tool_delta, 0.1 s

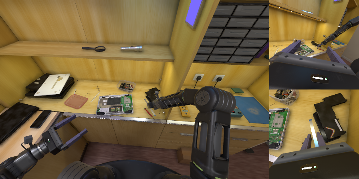R 139 749 572, -20 81 55, 94 0 34, 24. L -298 513 263, 67 7 74, 74 2 -67, 110. Camera 780, 0 70 72, 100 0 0

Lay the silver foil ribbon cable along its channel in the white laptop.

R497499503501500498500 L500500500
